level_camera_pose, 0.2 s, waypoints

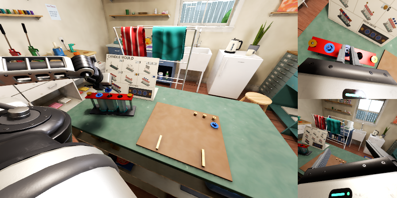R 354 7 74, -1 7 100, 91 -40 4, 110. L -228 285 478, 0 77 64, 100 0 0, 14. Base. Head 41 38. Camera 464, 0 61 79, 100 0 0
R589502268499507600591460504110 L443571369500577564600500500014 B500500500 E500500

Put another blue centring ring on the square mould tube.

L443574369500577564600500499001 E499500
